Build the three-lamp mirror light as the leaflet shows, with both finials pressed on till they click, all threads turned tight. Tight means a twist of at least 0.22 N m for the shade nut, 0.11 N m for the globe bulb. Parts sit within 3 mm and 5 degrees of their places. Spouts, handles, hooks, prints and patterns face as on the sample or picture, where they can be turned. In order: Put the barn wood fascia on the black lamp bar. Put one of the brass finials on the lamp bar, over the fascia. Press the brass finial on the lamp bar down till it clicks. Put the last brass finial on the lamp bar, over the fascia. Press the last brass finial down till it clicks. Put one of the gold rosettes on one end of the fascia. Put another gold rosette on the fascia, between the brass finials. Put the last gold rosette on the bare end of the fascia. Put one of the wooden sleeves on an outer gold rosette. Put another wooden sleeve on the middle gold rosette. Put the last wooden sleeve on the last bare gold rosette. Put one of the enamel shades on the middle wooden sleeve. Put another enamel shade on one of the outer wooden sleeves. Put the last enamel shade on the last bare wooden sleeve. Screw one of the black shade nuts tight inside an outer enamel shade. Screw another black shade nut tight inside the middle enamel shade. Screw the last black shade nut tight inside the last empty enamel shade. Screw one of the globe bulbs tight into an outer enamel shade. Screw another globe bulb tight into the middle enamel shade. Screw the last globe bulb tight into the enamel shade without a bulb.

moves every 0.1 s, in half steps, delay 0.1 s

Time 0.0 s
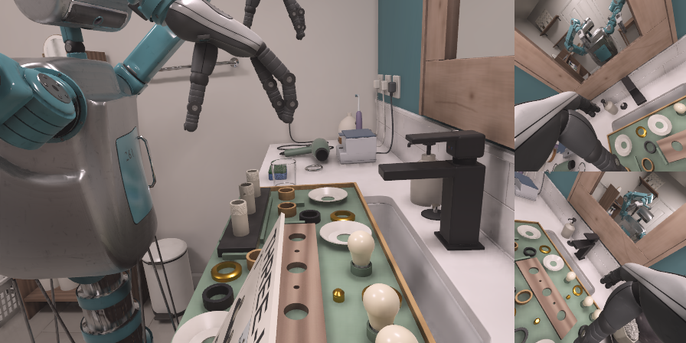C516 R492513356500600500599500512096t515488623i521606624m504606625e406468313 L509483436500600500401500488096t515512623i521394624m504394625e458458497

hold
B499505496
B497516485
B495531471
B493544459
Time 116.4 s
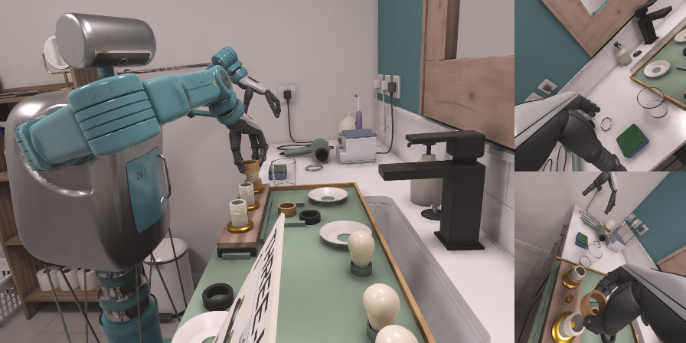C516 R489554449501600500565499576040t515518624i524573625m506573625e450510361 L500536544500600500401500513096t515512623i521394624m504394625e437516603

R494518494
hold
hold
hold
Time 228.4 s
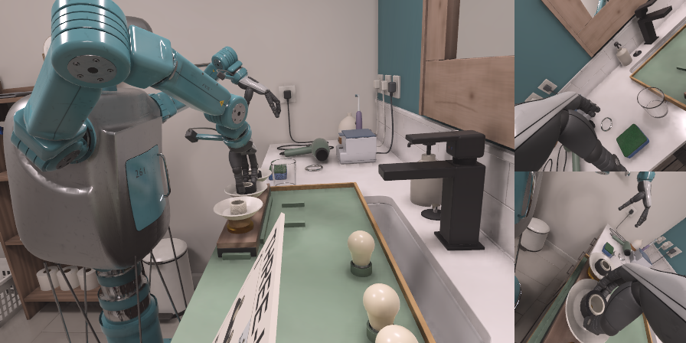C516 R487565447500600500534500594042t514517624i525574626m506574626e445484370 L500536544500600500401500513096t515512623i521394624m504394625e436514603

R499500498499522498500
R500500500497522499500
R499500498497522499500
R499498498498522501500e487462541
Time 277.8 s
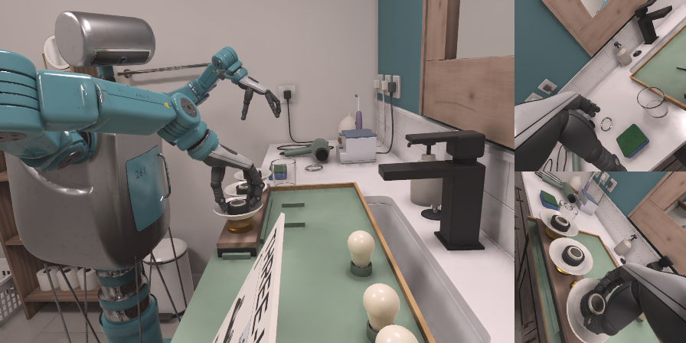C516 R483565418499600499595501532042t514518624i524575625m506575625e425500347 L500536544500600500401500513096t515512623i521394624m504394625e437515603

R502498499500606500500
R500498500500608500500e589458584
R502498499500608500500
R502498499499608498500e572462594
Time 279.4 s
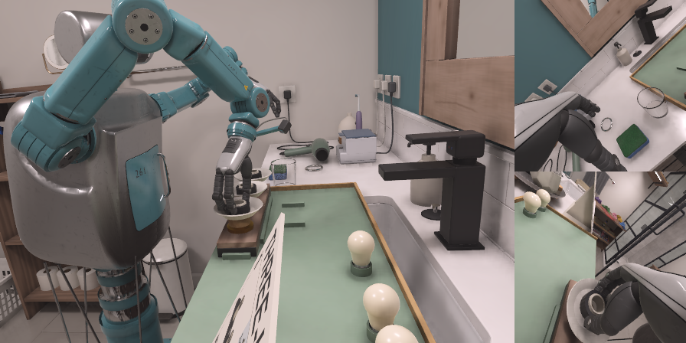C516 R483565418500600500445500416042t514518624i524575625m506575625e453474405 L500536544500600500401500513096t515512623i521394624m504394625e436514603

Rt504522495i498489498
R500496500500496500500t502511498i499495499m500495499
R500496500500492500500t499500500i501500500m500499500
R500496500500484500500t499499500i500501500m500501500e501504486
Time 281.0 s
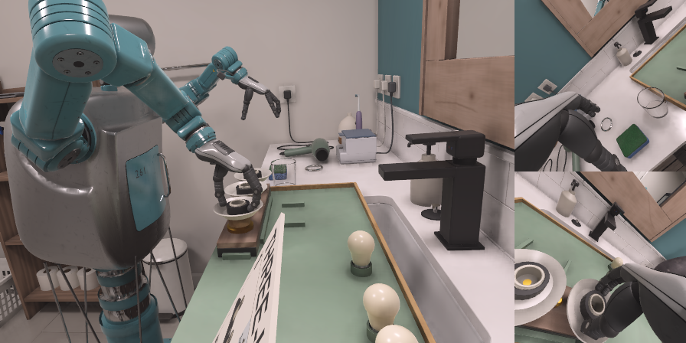C516 R483565418500600500593500464057t515511624i524582625m506582626e442483367 L500536544500600500401500513096t515512623i521394624m504394625e436514603

R501500497500394500500
R501500497500402500500
R502500499500412500500
R502500499500420500500
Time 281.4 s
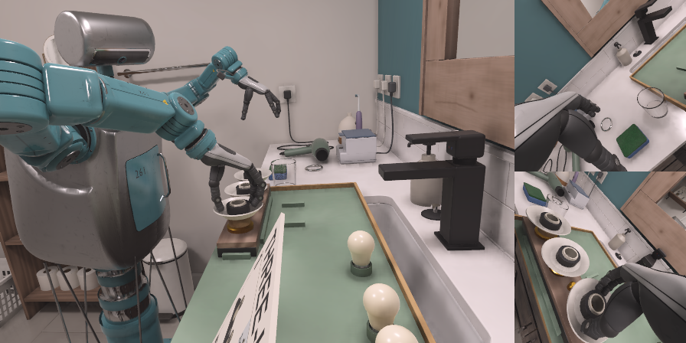C516 R483565418499600500593501537057t515511624i524582625m506582626e426498348 L500536544500600500401500513096t515512623i521394624m504394625e436515603

R502500499500422500500e486526485
R502500499502424499500e504542491
R502500499502424499500e516556492
R502500499500414500500e533558503
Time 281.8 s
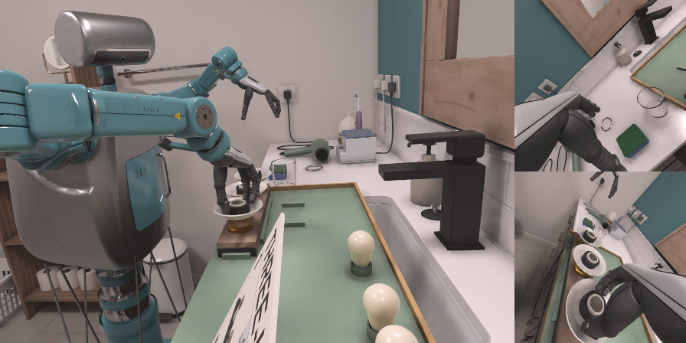C516 R483565418500600500559500581057t515511624i524582625m506582626e423505345 L500536544500600500401500513096t515512623i521394624m504394625e436515603

R500502500498402501500
R501500502500396500500
R499498503502392499500
R498500501500390500500e580504554
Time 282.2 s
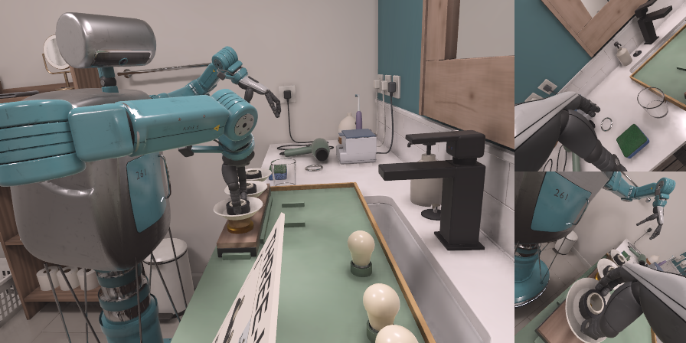C516 R483565418500600500492500600057t515511624i524582625m506582626e433514347 L500536544500600500401500513096t515512623i521394624m504394625e437515603

R500502500500390500500
R500500500499390498500e573496565
R500502500499390498500e565488568
R500500500497390499500
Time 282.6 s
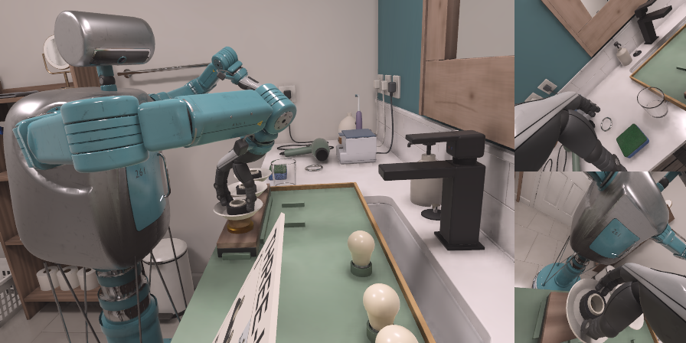C516 R483565418500600501422500563057t515511624i524582625m506582626e449515359 L500536544500600500401500513096t515512623i521394624m504394625e436514603

R500500500497390499500e551492567
R500502500499392498500e539470563
R500502500499392498500e523434561
R500498500499390498500e515434554
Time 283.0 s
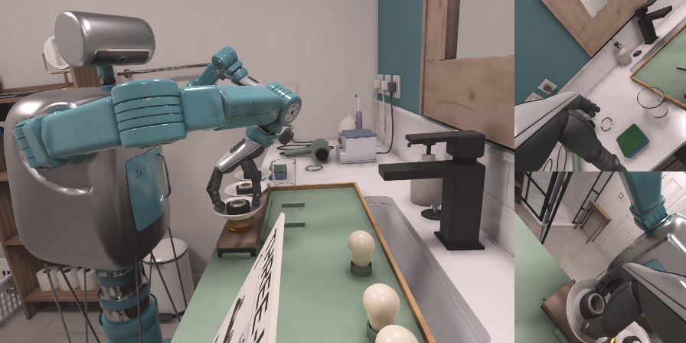C516 R483565418500600501401500488057t515511624i524582625m506582626e459511373 L500536544500600500401500513096t515512623i521394624m504394625e437515603

R500498500499392498500e508444544
R500500500500404500500
R502500499500422500500e497478511
R500500500500452500500
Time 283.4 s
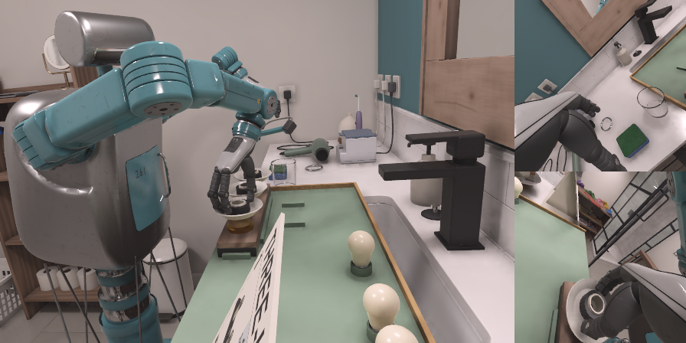C516 R483565418500600500435500424057t515511624i524582625m506582626e461500382 L500536544500600500401500513096t515512623i521394624m504394625e437515603

R500500500500480500500
R500500500
hold
Rt500502500i500499500m500498500
R500500500500504500500t500506500i500495500m500494500
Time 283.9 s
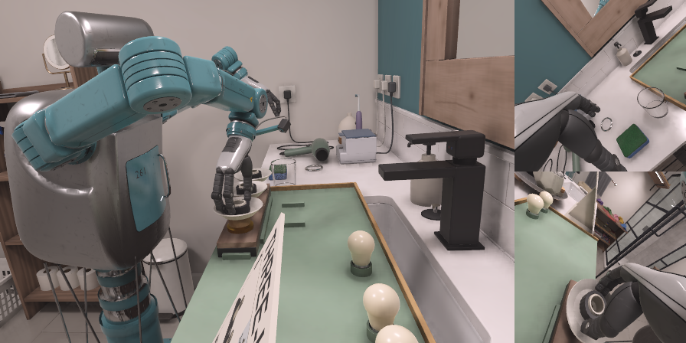C516 R483565418500600500447500415057t515511624i524582625m506582626e461499383 L500536544500600500401500513096t515512623i521394624m504394625e437515603

R500500500500508500500
R500500500500516500500t500505500i500495500m500494500
R500500500500524500500t500504500i500495500m500494500
R500500500500542500500t500499500i500495500m500499500
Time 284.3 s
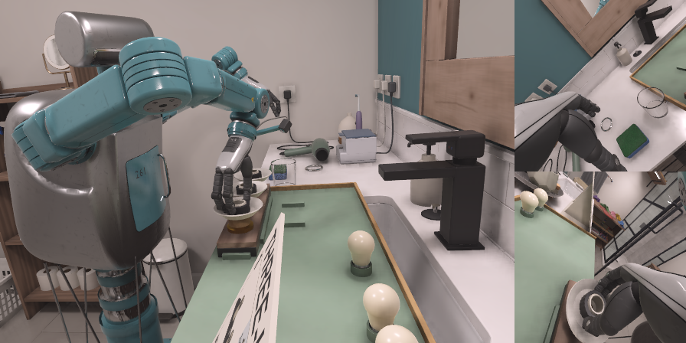C516 R483565418500600500442500419047t515515624i524577626m506577626e461499383 L500536544500600500401500513096t515512623i521394624m504394625e437515603

R500500500500564500500t501507499i499497499m500496498e501508494
R501500502500582500500t502518497i499493499m500491497
R501500502500594500500t503528493i498488497m500486495e491506477
R500500500500600500500i498487497
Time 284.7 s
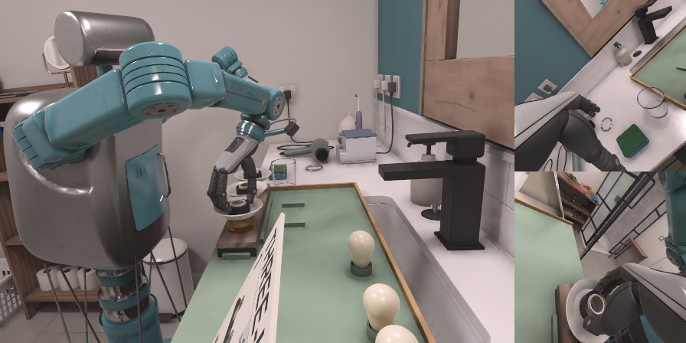C516 R483565418500600500413500451044t515517624i524576625m506576625e461501381 L500536544500600500401500513096t515512623i521394624m504394625e436514603

R500500500500602500500t502528493i498485497m500484495e477506455
R500500500500602500500
R502498499500602500500e461500440
R502498499500602500500m499485496e453512435
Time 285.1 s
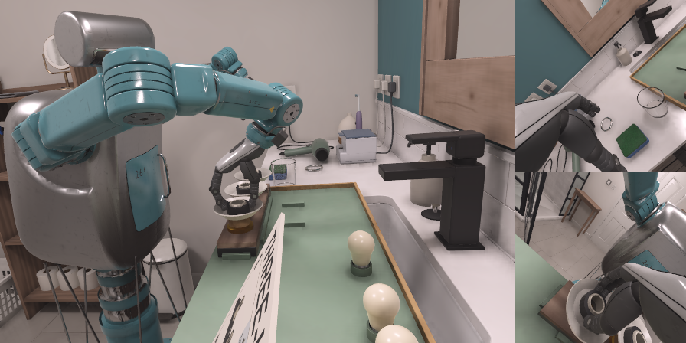C516 R483565418500600500403500523042t515518624i524575625m507575625e456502372 L500536544500600500401500513096t515512623i521394624m504394625e437515603

R500500500500602500500
R500500500500602500500e434504435
R502498499500602500500
R502500499500602500500
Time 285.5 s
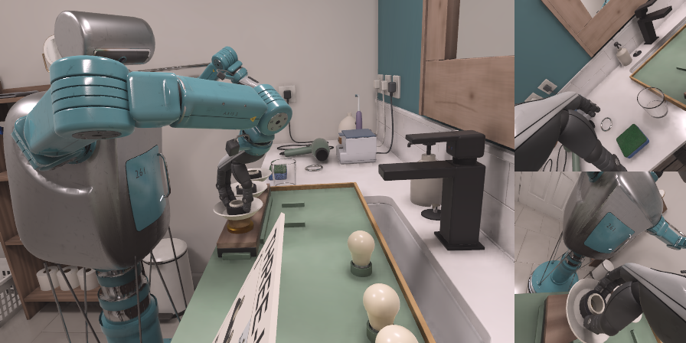C516 R483565418500600499445500583042t515518624i524575625m506575625e445504358 L500536544500600500401500513096t515512623i521394624m504394625e436514603

R502500499502602499500
R502498499502598499500
R500498500500592500500
R500498500500586500500
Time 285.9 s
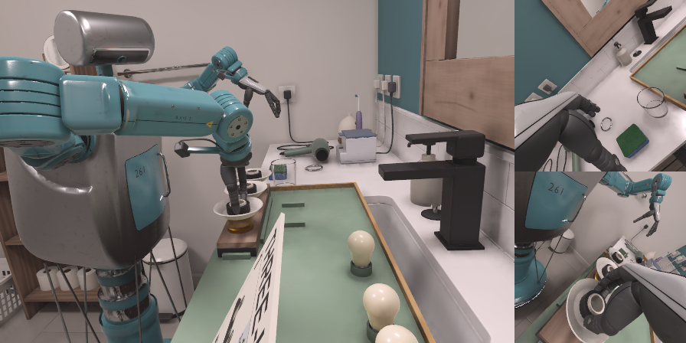C516 R483565418500600500516500599042t515518624i524575625m506575625e430503348 L500536544500600500401500513096t515512623i521394624m504394625e436514603

R500498500500578500500
R500498500500570500500e480472503
R500500500500570500500e493496500
R500500500500572500500e505516497
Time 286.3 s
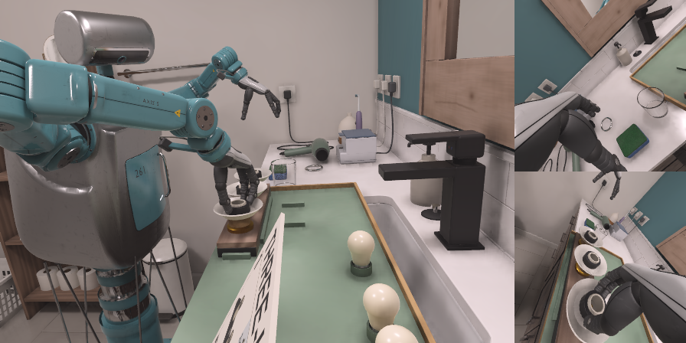C516 R483565418500600500567500574042t515518624i524575625m506575625e423497347 L500536544500600500401500513096t515512623i521394624m504394625e436514603

R500498500500576500500e521526499
R502498499500586500500e541524510
R502498499500596500500
R500498500500602500500
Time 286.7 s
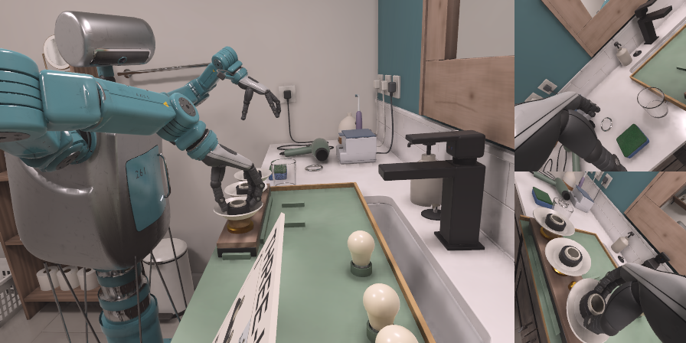C516 R483565418499600500596501527042t514518624i524575625m506575625e427501347 L500536544500600500401500513096t515512623i521394624m504394625e437515603

R500498500500604500500e586456579
R502498499500604500500
R502498499500602500500e571464588
R499498498499584498500t506528493
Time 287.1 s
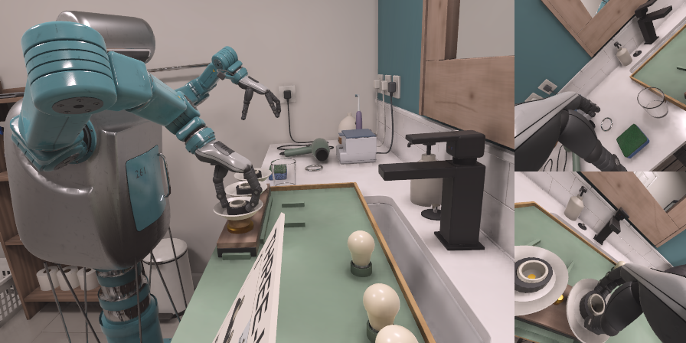C516 R483565418499600500589501454042t512518624i524575625m506575626e444494362 L500536544500600500401500513096t515512623i521394624m504394625e437514603

R499498498497560499500
R498498497498538501500t512528493m499484495e518490529
R496500498500490500500
hold
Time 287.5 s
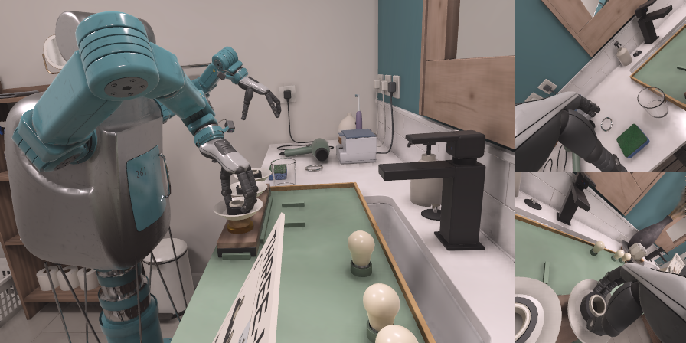C516 R483565418500600499560500420041t509518624i525573625m507576626e452491373 L500536544500600500401500513096t515512623i521394624m504394625e437514603

R500500500
hold
hold
R500500500500508500500
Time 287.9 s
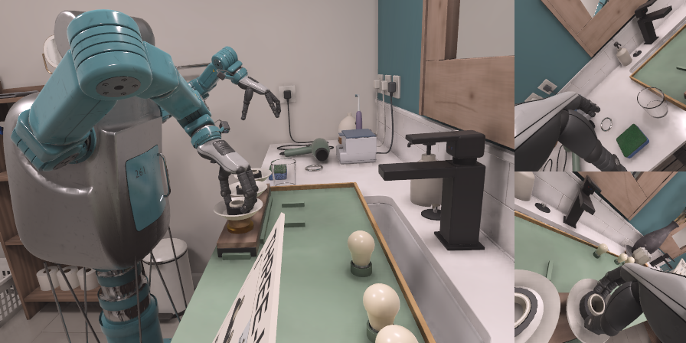C516 R483565418500600500568499426042t513518624i525574625m506575626e450491371 L500536544500600500401500513096t515512623i521394624m504394625e436514603

R501500502500514500500t509529492
R501500502500512500500
hold
Rt511528493
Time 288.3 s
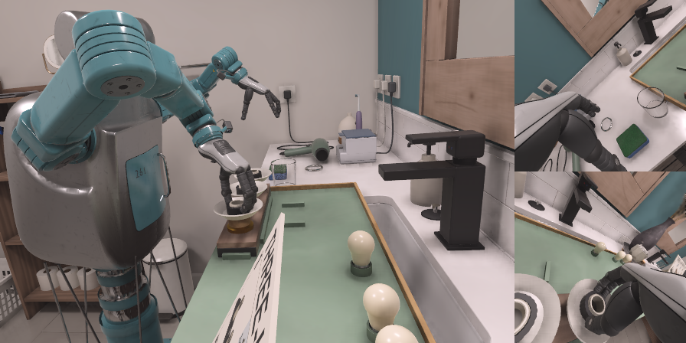C516 R483565418500600500563499423042t512518624i525574625m506575626e451491372 L500536544500600500401500513096t515512623i521394624m504394625e436514603

hold
Rt509522495i498490498m499488496
Rt503507499i499497499m500496499
R500500500500500500500t500499500i500501500m500501500
Rt500499500i500501500
R500498500t500499500i500502500m500501500
R500488500t500498500i500502500m500502500
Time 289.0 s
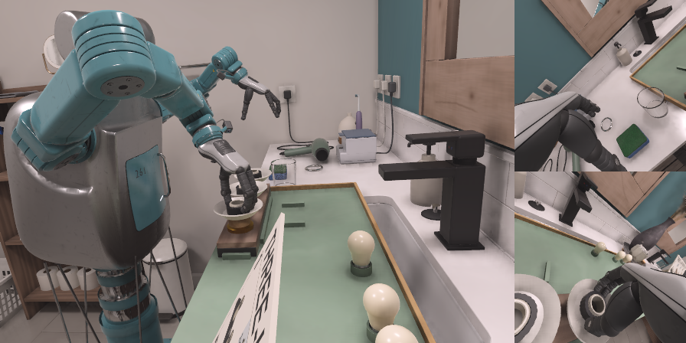C516 R483565418500600500564499423046t512516624i525576625m506577626e451491372 L500536544500600500401500513096t515512623i521394624m504394625e436514603

R502474499t501494500i500505500m500505500
R507454493t502494500i499506500m500506499
R519442486t502497500m500503499
R546456467500498500500t502499500i499502500
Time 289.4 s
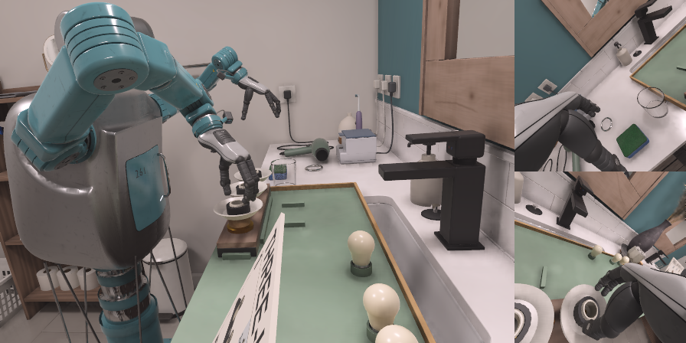C516 R484558417500600500563499423057t513511624i525581625m506583625e449489371 L500536544500600500401500513096t515512623i521394624m504394625e436514603

R570478450t502501500
R583496440500498500500
R584504439
R583508440500496500500e499520487
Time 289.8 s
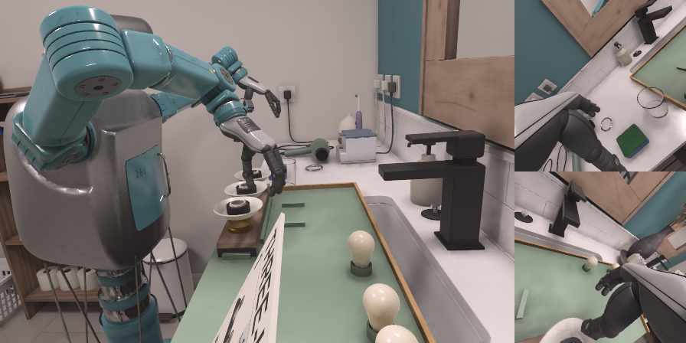C516 R499554407500600500564500423057t515511624i524582625m506583625e445490366 L500536544500600500401500513096t515512623i521394624m504394625e436514603

R583508440e503516493
R585508440e508518498
R585508440501498497500e515518505
R584512441
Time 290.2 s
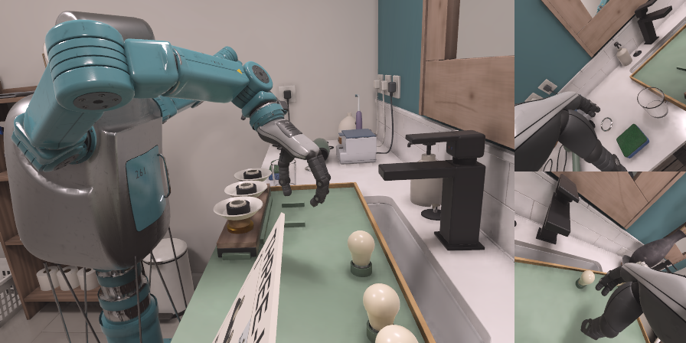C516 R517555394499600501565501424056t515511624i524582625m506583625e446494364 L500536544500600500401500513096t515512623i521394624m504394625e437515603

R582514442499498498500
R573524448499496498500
R563532457
R538534474
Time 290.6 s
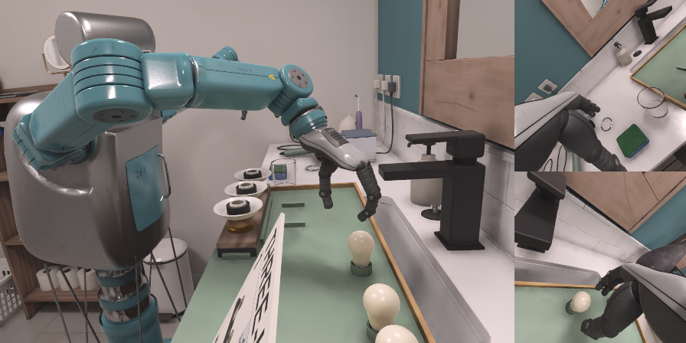C516 R533559382499600501567501426056t515511624i524582625m506583625e451500366 L500536544500600500401500513096t515512623i521394624m504394625e437515603

R515528493499498498500
R503516501
hold
hold
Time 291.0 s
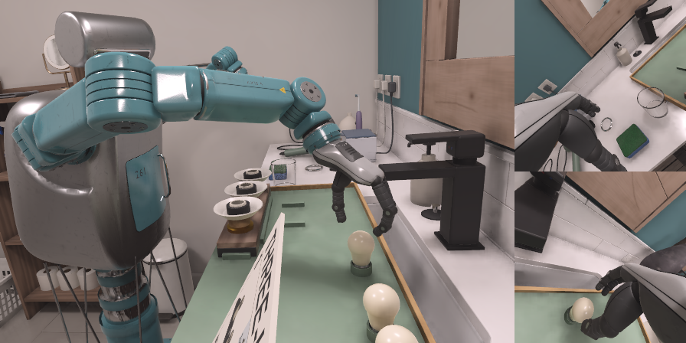C516 R536564380500600500568500426056t515511624i524582625m506583625e453504367 L500536544500600500401500513096t515512623i521394624m504394625e437515603

hold
hold
R501512502
R503524505
R503536505e505510504
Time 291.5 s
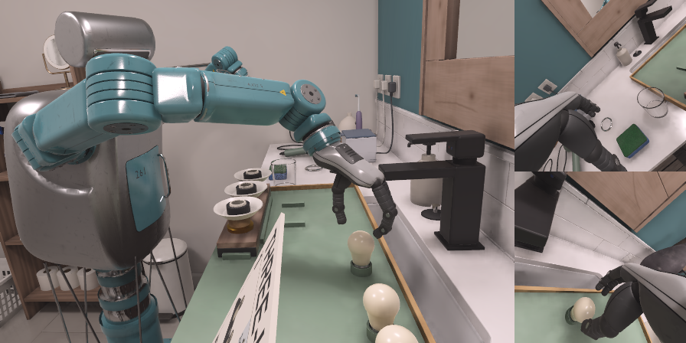C516 R537565380500600500568500426056t515511624i524582625m506583625e454504367 L500536544500600500401500513096t515512623i521394624m504394625e437515603

R499542503e507514503
R499536503e503512501
R500524500
R501512502500498500500
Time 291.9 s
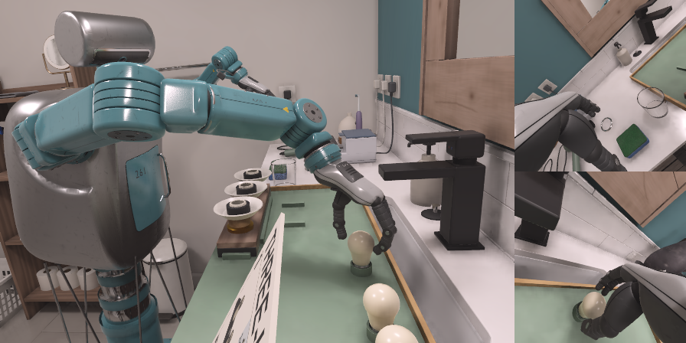C516 R537573381500600500568500426056t515511624i524582625m506583625e455507368 L500536544500600500401500513096t515512623i521394624m504394625e437515603

hold
R500500500
hold
Rt500503500i500497500m500498500
Rt500505500i500495500m500495500
Rt500505500i500495500
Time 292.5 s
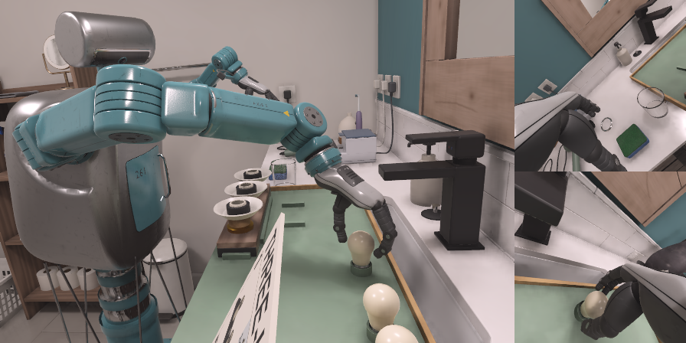C516 R537574381500600500568500427055t515512624i524582625m506582625e455508368 L500536544500600500401500513096t515512623i521394624m504394625e437515603

Rt500505500i500495500m500495500
Rt500504500i500495500m500496500
Rt500504500i500495500m500496500
Rt500503500i500495500m500496500
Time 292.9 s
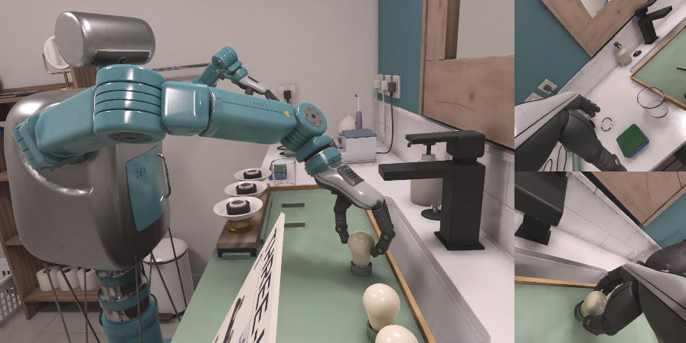C516 R537574381500600500568500427043t515518624i524575625m506576625e455508368 L500536544500600500401500513096t515512623i521394624m504394625e437515603

Rt499500500i500495500m500496500
Ri499500500m501500500
Rt500507499i499498499m500499499
Rt502515498i499495499m500496499
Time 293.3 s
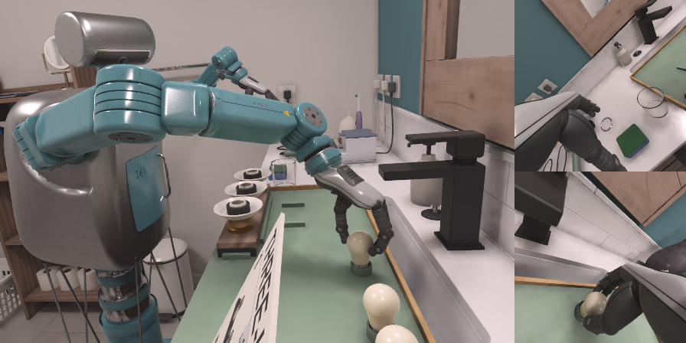C516 R537574381500600500568500427040t515517624i524571625m506573625e455508368 L500536544500600500401500513096t515512623i521394624m504394625e437515603

Rt502518496i499492498m500493498
R500498500t502516497
R500488500t501516497i499490498m500491498
R500472500
